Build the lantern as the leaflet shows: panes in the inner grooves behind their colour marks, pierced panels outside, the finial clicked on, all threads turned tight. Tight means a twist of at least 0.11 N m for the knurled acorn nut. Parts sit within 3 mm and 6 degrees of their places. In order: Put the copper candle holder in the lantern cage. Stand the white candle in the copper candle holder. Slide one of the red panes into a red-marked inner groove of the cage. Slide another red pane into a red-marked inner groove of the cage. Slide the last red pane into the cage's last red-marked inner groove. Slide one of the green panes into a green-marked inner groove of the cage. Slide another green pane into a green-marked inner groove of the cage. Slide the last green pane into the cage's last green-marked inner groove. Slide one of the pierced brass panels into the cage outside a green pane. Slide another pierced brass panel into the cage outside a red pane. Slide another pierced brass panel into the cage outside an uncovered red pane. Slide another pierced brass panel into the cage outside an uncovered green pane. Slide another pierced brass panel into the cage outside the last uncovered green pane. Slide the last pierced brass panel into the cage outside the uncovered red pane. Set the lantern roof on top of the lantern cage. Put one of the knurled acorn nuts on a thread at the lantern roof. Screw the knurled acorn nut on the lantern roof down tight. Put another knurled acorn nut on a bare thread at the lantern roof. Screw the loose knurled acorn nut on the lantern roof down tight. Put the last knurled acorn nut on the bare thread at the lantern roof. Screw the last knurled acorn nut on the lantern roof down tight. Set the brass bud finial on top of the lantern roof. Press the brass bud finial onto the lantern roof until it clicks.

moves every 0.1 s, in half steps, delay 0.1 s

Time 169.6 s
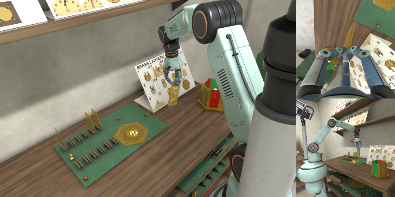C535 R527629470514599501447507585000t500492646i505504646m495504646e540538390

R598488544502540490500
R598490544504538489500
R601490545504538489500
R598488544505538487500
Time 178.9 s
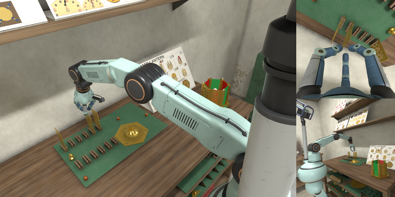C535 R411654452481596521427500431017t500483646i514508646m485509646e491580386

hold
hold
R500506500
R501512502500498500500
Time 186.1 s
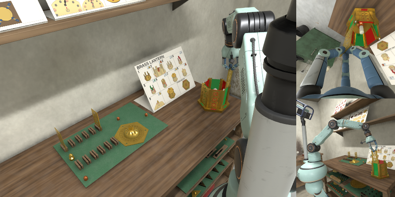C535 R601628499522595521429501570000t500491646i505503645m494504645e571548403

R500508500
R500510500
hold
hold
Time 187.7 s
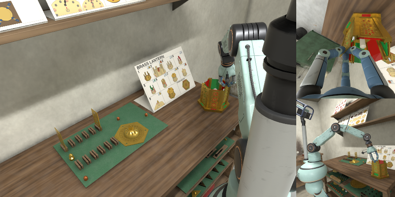C535 R601655500522595520429501571000t500491646i505503645m494504645e572558409

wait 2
Rt500515492i482489487m518489487
Rt500505497i494496496m507496496
Rt500499500i501500500m499500500
R500500500t500497500i503501500m497501500
Rt500496500i504502500m496502500
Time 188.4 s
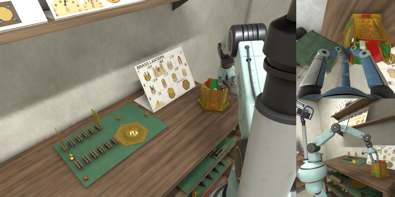C535 R601656500522595520429501571002t500489646i506504646m493504646e572559410

hold
Ri503502500m497502500
Ri503502500m497502500
Ri503502500
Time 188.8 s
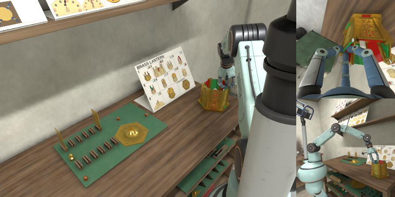C535 R601656500522595520429501571010t500485646i510506646m489506646e572559410

Rm498501501
R500498500i502501501
R500486500
R500472500t500499500
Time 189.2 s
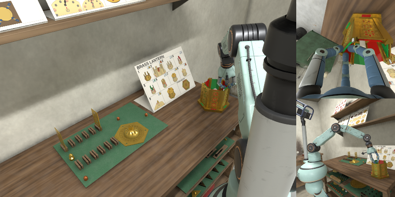C535 R601655500522595520429501571014t500485646i513508647m487508647e572558409

R497458499
R492452497498502501500t500498500i502500500m498501500
R471462489500506504500
R446478482503510507500
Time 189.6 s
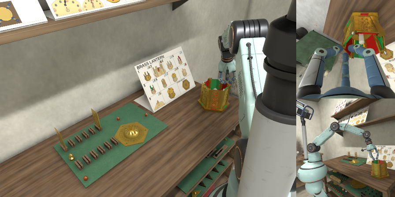C535 R598646499521596520431500572017t500483646i514508647m486508647e570553407

R421492474506514508500
R404498466505518511500
R397502465506520513500
R397502465506520513500
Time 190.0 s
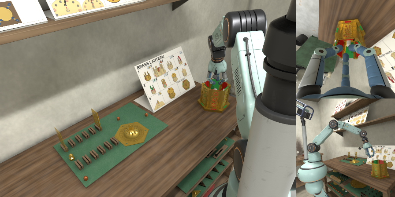C535 R581644493517596522439493579018t500483646i515508647m485509647e564547402

R399502464504520514500
R397502465504520514500
R399502464504520514500
R399502464505520515500
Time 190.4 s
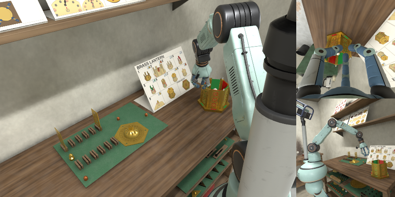C535 R558645485512597523453485587018t500483646i515508647m485509647e555541396

R399502464505520515500
R398502466502518514500
R397504465502518514500
R397502465502520514500
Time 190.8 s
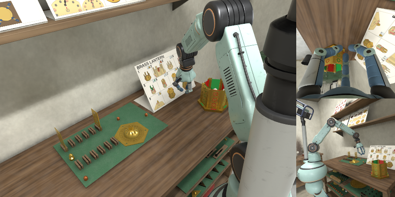C535 R535646477506597525469478592018t500483646i515508647m485509647e546537391

R399502464502520514500
R399502464502520514500
R397502465502520514500
R398502466502518514500
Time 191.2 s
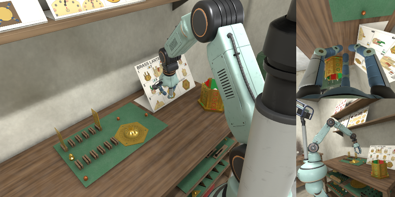C535 R513646469500596526486474595018t500483646i515508647m485509647e538535386

R397502465502518514500
R399502464500520515500
R397502465500520515500
R398502466500518515500
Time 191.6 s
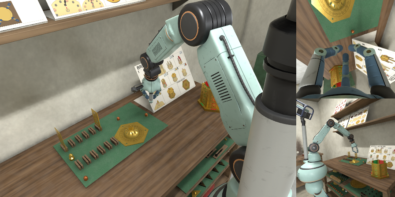C535 R490646461494596528504472596018t500483646i515508647m485509647e530535383

R400502466500518515500
R399504464500520515500
R399502464500518515500
R398502466500518515500
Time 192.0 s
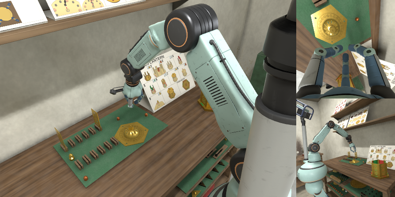C535 R467647454488595530521473594018t500483646i515508647m485509647e521538380

R398502466498518516500
R397502465498518516500
R397502465498520516500
R397502465498520516500
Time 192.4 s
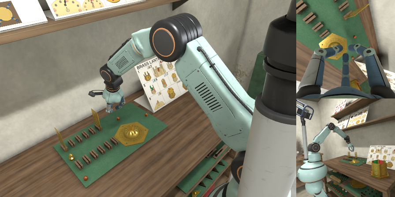C535 R444647446482593531537477590018t500483646i515508647m485509647e512542377

R397504465498518516500
R400502466498518516500
R400502466498518516500
R397502465498518516500
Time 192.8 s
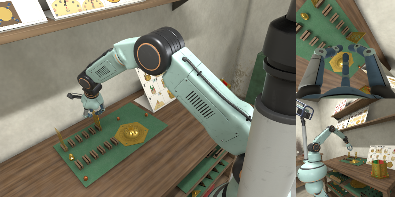C535 R419648437476591533554485583018t500483646i515508647m485509647e499552373

R395502465496518517500
R397502465496518517500
R400504466496518517500
R405506468498516516500
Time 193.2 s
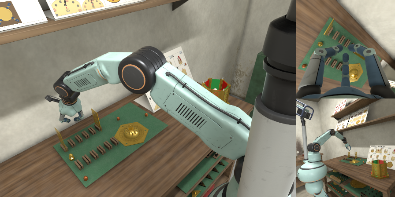C535 R399648430471590534565493576018t500483646i515508647m485509647e491561371

R423518475499512513500
R446532482498508510500
R470534491499504507500
R488530497
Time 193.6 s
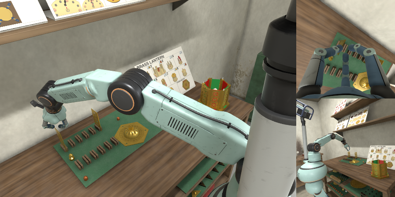C535 R384653425467588535572500570018t500483646i515508647m485509647e482575368

R497516499
R500506500500500500500
hold
hold
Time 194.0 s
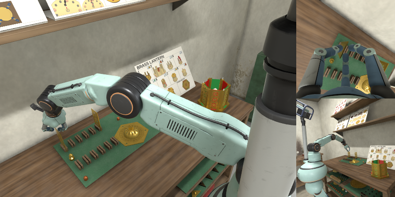C535 R383656425466587535572500569018t500483646i515508647m485509647e481578368

R503506501
R503512501
R503520501
R503524501t500504500i495498500m504497500
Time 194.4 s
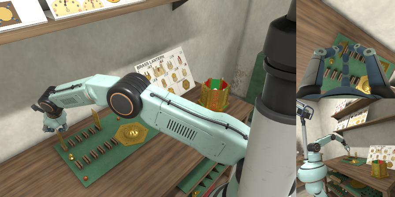C535 R383658425466587535572500569018t500483646i515508647m485509647e481578368

R501520502
R500514500t500504500i495498500m505497500
R500508500t500504501i495497500m505497500
R500504500500502500500t500504501i495497500m505498500
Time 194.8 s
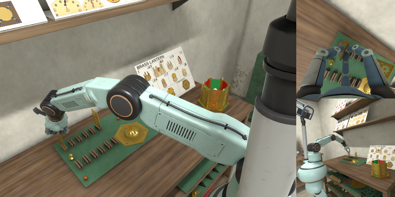C535 R384662425466587535572500569008t500487646i510506647m489506647e480580369

Rt500505500i495497500m505497500
Rt500505498i495497497m505497497
R500500500t500512493i486491490m514491490
Rt500519488i478486482m522486482
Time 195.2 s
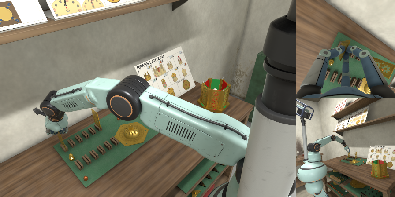C535 R384662425467587535573500569001t500490647i507505647m493505647e480581369

Rt500521486i476485479m524485480
R500498500t500521487i476485480
R500486500
R500474500i476485480m524485480
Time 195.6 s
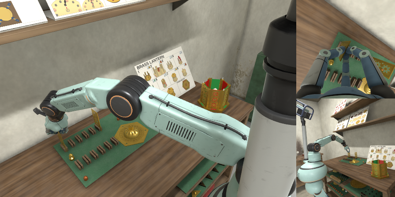C535 R384662425467587535573500569000t500492646i505504646m494504646e480581369

R500468500
R500470500
R500482500
hold
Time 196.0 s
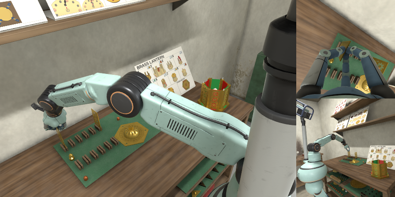C535 R384655425466587535573500569000t500492646i505504646m495504646e481577368

hold
R511498504500498500500
R526494510
R553488520500496500500
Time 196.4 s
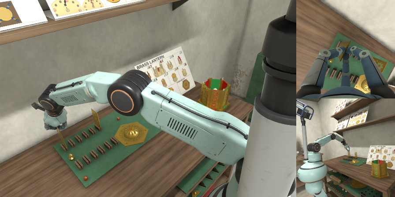C535 R386655426466587535572500570000t500492646i505504646m495504646e483574369

R575486531499494498500
R589482537499492498500
R594480540499490498500
R598478540499492498500
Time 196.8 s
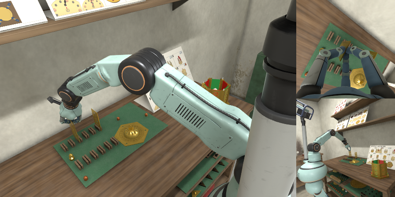C535 R402652433465587533568500573000t500492646i505504646m495504646e490562372

R598480540497492499500
R597480541497492499500
R597480542499492498500
R599480542499492498500
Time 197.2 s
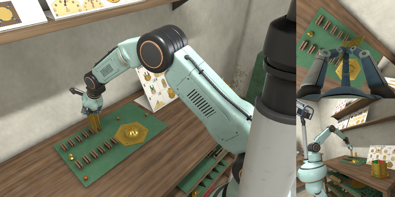C535 R423647442463588530563500577000t500492646i505504646m495504646e503549376

R598480540499492498500
R599482542499490498500
R597482542499490498500
R597480541499492498500
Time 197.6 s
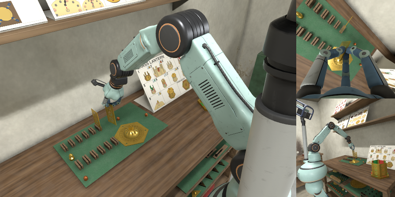C535 R445643451461588528558500582000t500492646i505504646m495504646e516540379

R598480540499492498500
R598482540499490498500
R597482541499490498500
R597480542499492498500
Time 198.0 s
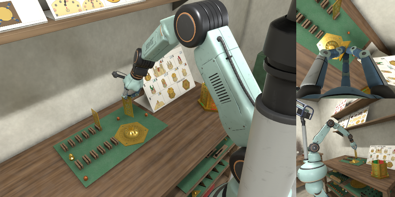C535 R466639460459588524552500585000t500492646i505504646m495504646e527536381

R597480541499492498500
R597482541500492500500
R597480541500492500500
R598480540499492498500
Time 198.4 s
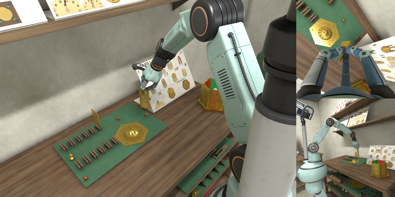C535 R487634469458588522547500588000t500492646i505504646m495504646e537534384

R598482540499490498500
R597482541500490500500
R597482542498492501500
R597482542500492500500
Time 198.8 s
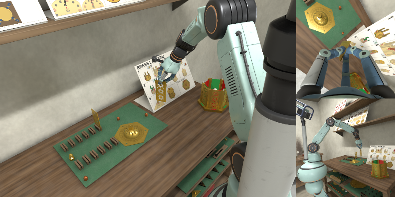C535 R509630478456588519540500592000t500492646i505504646m495504646e547534388

R597480542500492500500
R597480541500492500500
R597482541500492500500
R597482542500492500500
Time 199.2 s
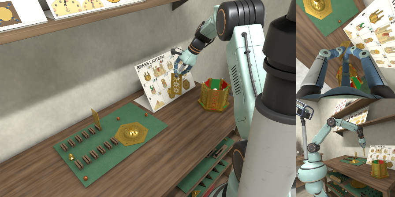C535 R531625487455588516534501594000t500492646i505504646m495504646e556538394

R595480543500492500500
R597480542501492502500
R595482541501492502500
R589484539500492500500
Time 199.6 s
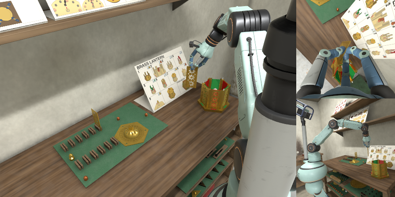C535 R552621496453587513528501596000t500492646i505504646m495504646e567547402

R581486534500494500500
R556490523501496502500
R535492515
R514496507500498500500
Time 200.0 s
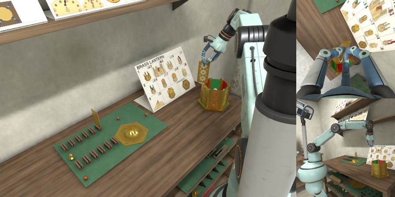C535 R567618502452587511523501597000t500492646i505504646m495504646e577560410

hold
hold
hold
hold
B500495500
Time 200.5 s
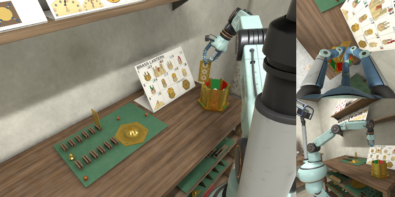C535 R568618502452587510523501597000t500492646i505504646m495504646e578563411

B500487500
B500481500
B500481500
B501487501
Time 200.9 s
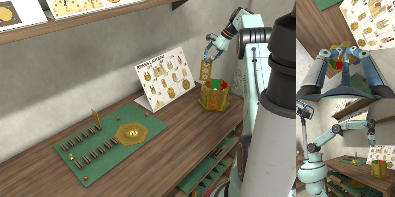C535 R571618506452587511523501597000t500492646i505504646m495504646e581563414

hold
hold
B500500499
B500498500
